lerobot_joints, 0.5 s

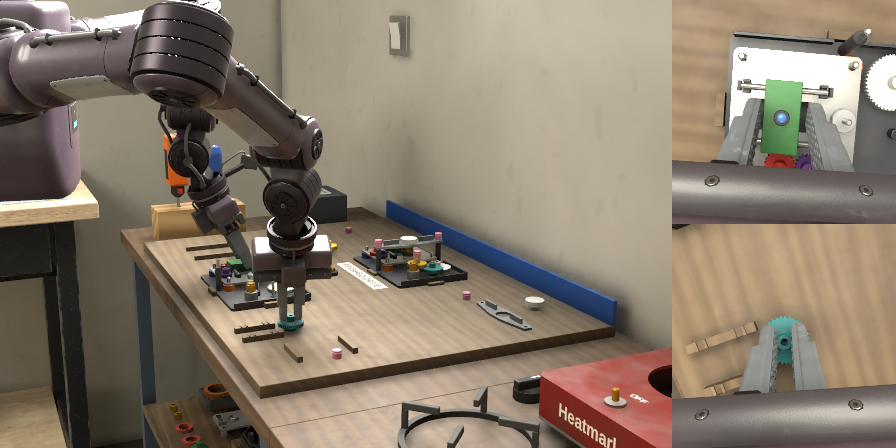R joints 103 51 -125 113 -46 6 -114, 433 -139 48, 3 35 -94, 100 -9 0, 11. L joints 104 26 -123 129 -70 -30 20, 397 121 62, 42 7 -91, 17 -99 0, 34. Torso joints 726. Base. Camera 222 -1383 487, 21 95 -24, 98 -22 -1
{"right_j1.pos": 102.9, "right_j2.pos": 50.6, "right_j3.pos": -124.6, "right_j4.pos": 113.4, "right_j5.pos": -45.6, "right_j6.pos": 6.5, "right_j7.pos": -114.4, "right_grip.pos": 10, "left_j1.pos": 104.3, "left_j2.pos": 26.3, "left_j3.pos": -123.0, "left_j4.pos": 129.2, "left_j5.pos": -69.8, "left_j6.pos": -29.8, "left_j7.pos": 19.9, "left_grip.pos": 31, "t1.pos": 726.1, "forward.pos": 0.0, "left.pos": 0.0, "turn_left.pos": 0.0}

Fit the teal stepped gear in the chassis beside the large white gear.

{"right_j1.pos": 104.4, "right_j2.pos": 38.8, "right_j3.pos": -118.6, "right_j4.pos": 114.0, "right_j5.pos": -47.7, "right_j6.pos": 6.3, "right_j7.pos": -100.7, "right_grip.pos": 0, "left_j1.pos": 111.5, "left_j2.pos": 47.2, "left_j3.pos": -125.6, "left_j4.pos": 128.6, "left_j5.pos": -56.2, "left_j6.pos": -22.4, "left_j7.pos": -24.2, "left_grip.pos": 22, "t1.pos": 726.4, "forward.pos": 0.0, "left.pos": 0.0, "turn_left.pos": 0.0}
